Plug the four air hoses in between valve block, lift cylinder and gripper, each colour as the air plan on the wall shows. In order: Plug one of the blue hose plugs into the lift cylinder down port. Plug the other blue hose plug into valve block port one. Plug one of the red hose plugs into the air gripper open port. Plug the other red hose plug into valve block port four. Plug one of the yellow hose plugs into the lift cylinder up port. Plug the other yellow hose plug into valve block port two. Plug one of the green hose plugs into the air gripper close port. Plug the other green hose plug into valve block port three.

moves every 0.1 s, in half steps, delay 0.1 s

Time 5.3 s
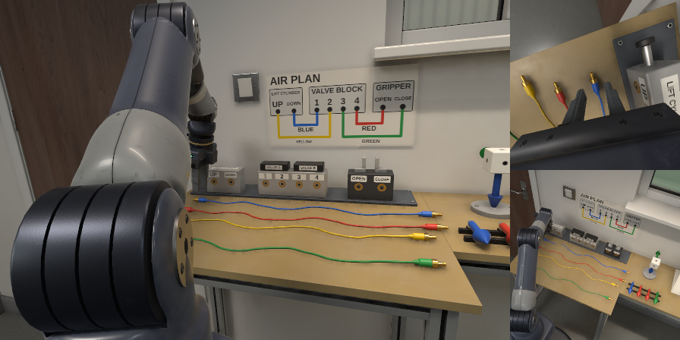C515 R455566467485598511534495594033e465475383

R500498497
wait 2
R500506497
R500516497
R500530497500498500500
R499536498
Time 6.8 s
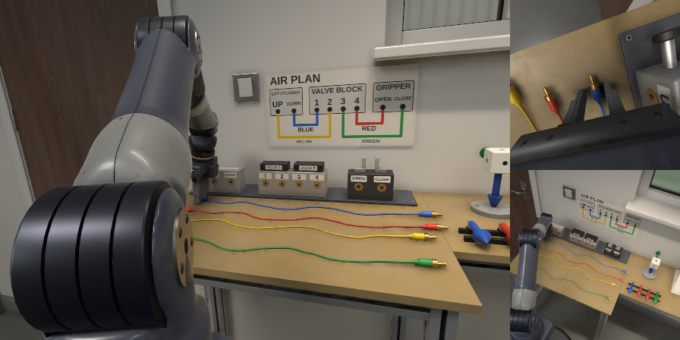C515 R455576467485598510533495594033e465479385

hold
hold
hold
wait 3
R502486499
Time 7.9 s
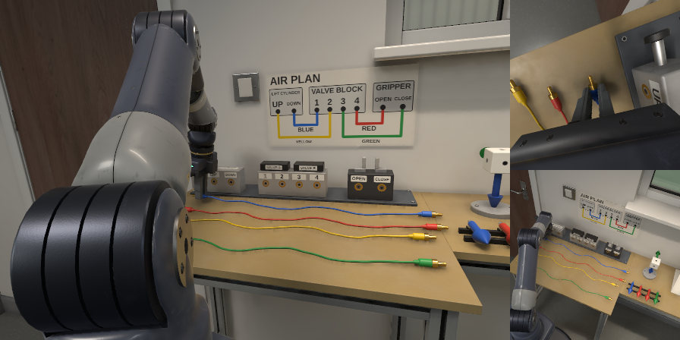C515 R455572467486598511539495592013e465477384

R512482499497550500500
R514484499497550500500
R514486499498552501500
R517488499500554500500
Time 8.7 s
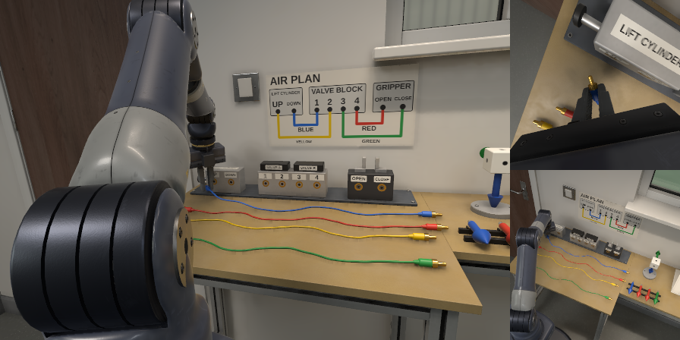C515 R461567467496599516592497540013e465473381

R519496498500552503500
R520496497498552501500
R520498497498552501500
R520498500501546502500
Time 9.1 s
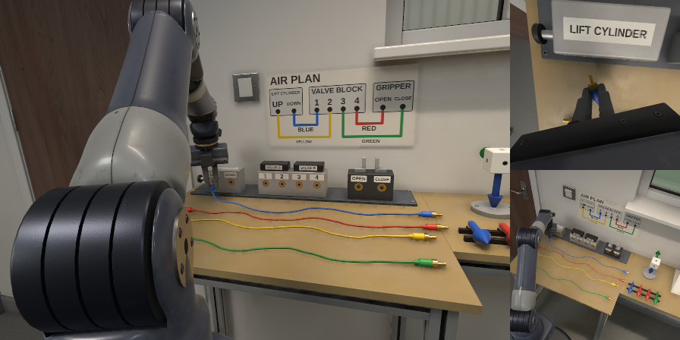C515 R465567467501599515600499500013e465473381

R520498500501540502500
R518498496501526502500
R516498498500516500500
hold
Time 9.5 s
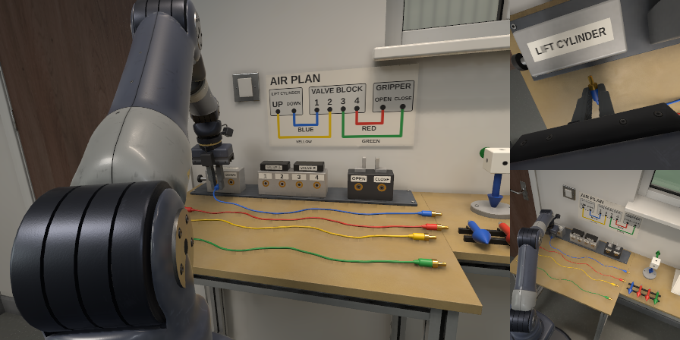C515 R469567467505599515596500471013e466473381

hold
hold
hold
hold
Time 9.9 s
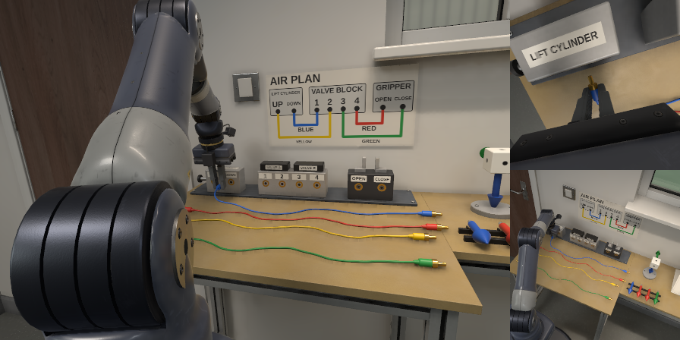C515 R470567468506599514595499468013e467474382

R503498498
R509498498
R512498499
R510496500500502503500
R510496500
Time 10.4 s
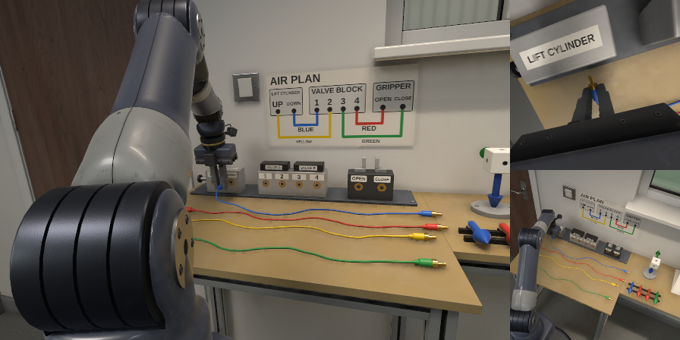C515 R472567468505599514595499468013e467474382

R510498500
R510498500
R511498501
R510496503
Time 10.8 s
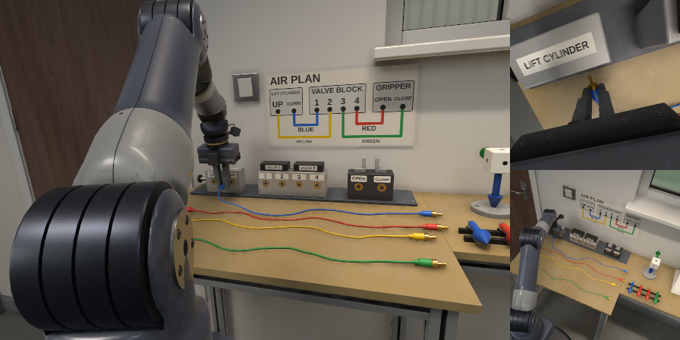C515 R474567468504599514595500467013e468474382

R508496504
R506498505
R506498508
R505498509
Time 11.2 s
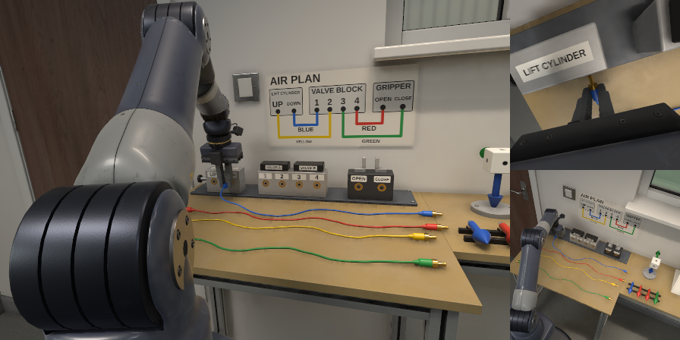C515 R475567469504599514594500467013e469475383

R503498508
R503498508
R505498509
R503496510502500499500
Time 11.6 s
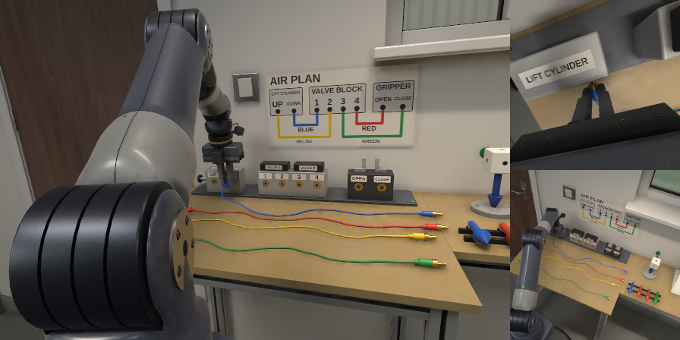C515 R476567471504599513594500467013e470478384

R504496512
R504496512
R505498514
R505498516
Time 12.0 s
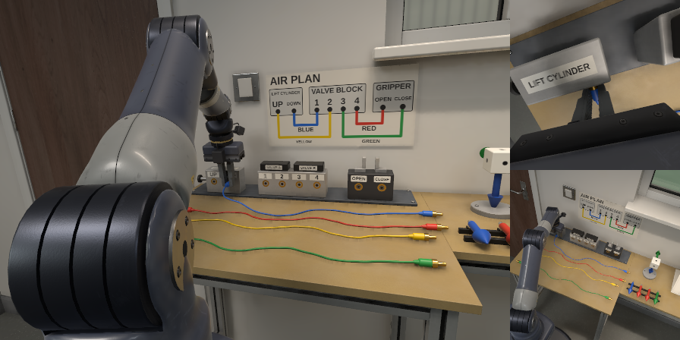C515 R476567473505599512594500467013e470480386

R508498519
hold
R505498509
R502498506
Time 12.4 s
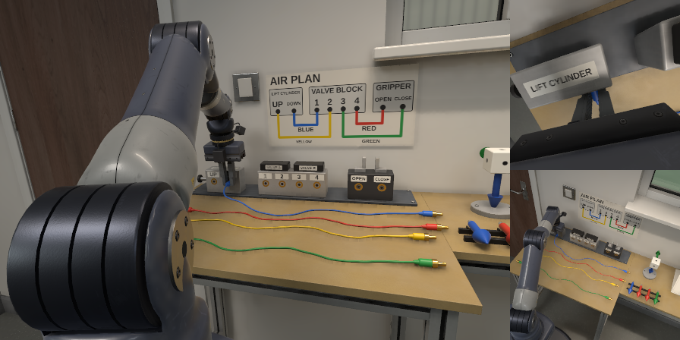C515 R477567474505599512594500467013e470481387

R501498502
R500496497
R499496493
hold
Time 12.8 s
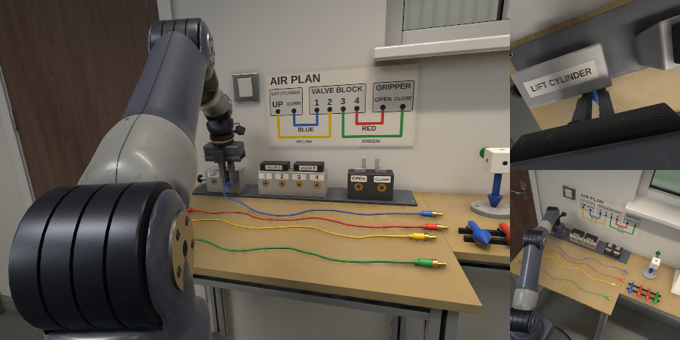C515 R477567474505599514595500467013e470480386

R499496493
hold
hold
R500498497500500500500
hold
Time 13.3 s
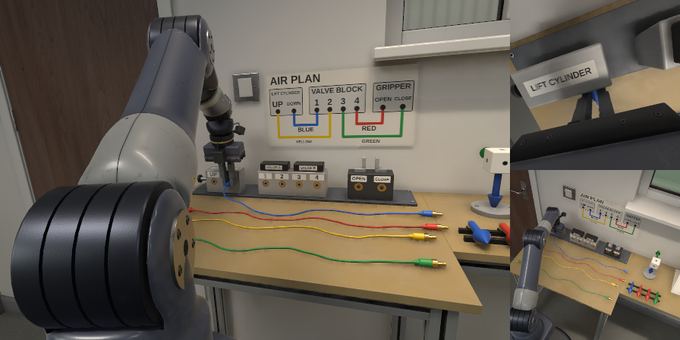C515 R477567474505599515594500467013e470479386

hold
hold
R500498497
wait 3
R500498497500500500517
hold
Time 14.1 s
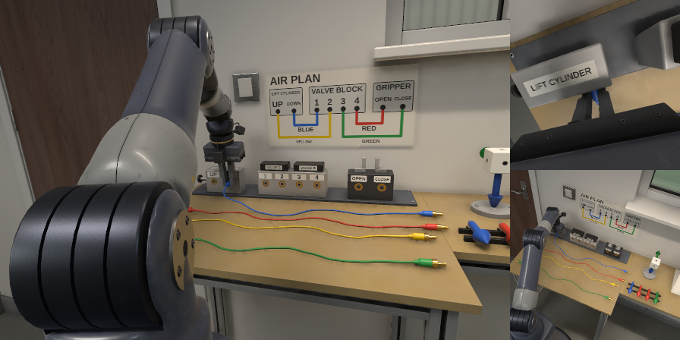C515 R477567474505599515595500467014e470479386

hold
R502498499
hold
hold
hold
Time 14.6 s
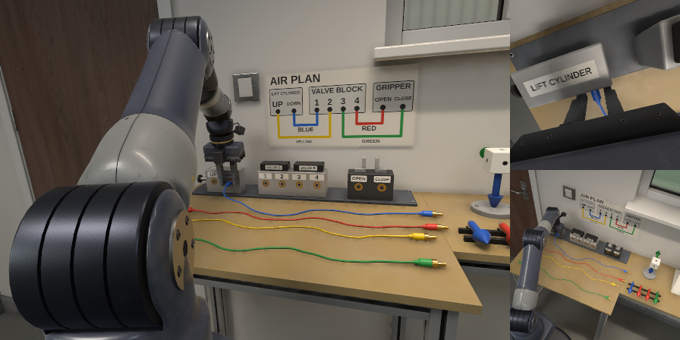C515 R477567474505599514595500467030e470480386

hold
R500484490
R501466482500502500500
R505444474500508500500
R517432469500512500500
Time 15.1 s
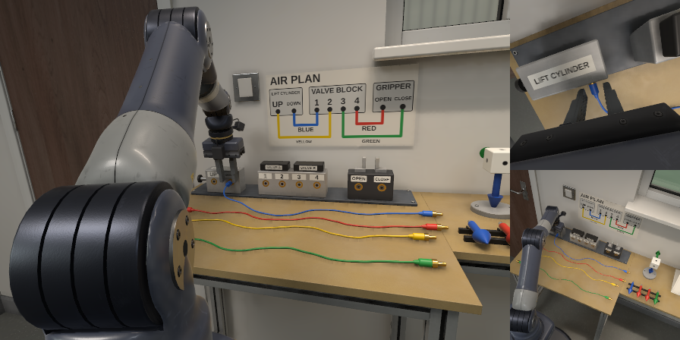C515 R477562471505599514594500466030e470477384

R547444463500518500500
R576468458500524500500
R595488459502528499500
R598496459502532499500
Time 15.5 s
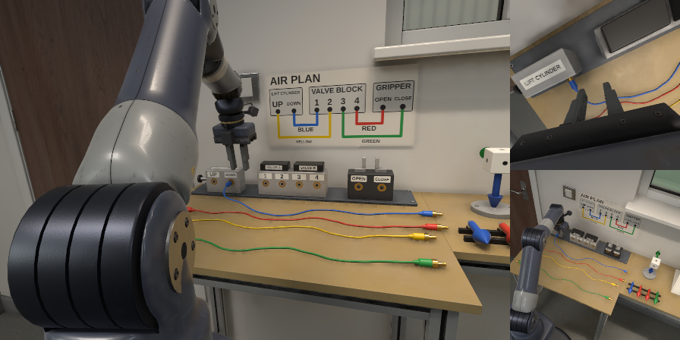C515 R489552464508599514588500452030e474468376

R598498459502534499500
R602498459502536499500
R602498459503538498500
R604498457503540498500
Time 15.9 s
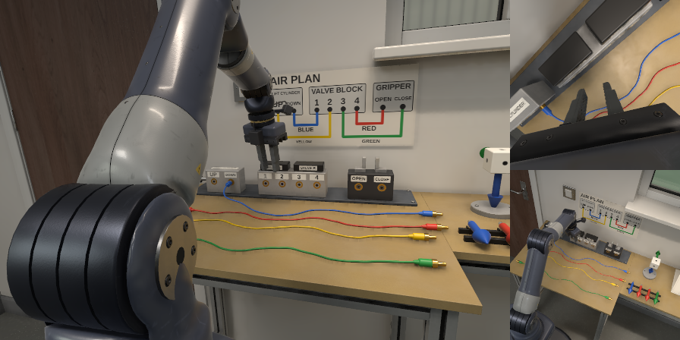C515 R511552455512598513572500430030e482464372

R601498457500542497500
R604498457500544497503
R605498456502544496500
R604498455502544496500
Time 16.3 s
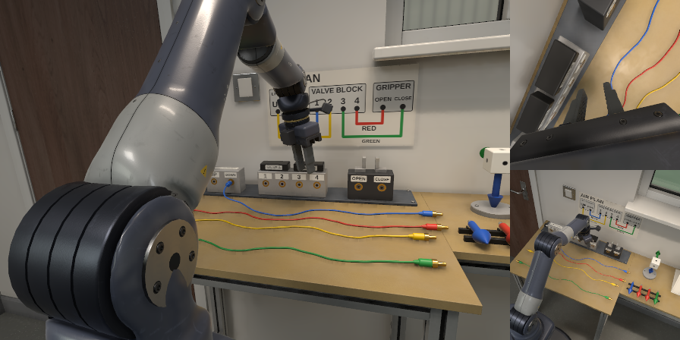C515 R534552445517598509545500411033e491463368

R604498455502542496500
R608500454500544497500
R607498455500544497500
R607498455499542496500
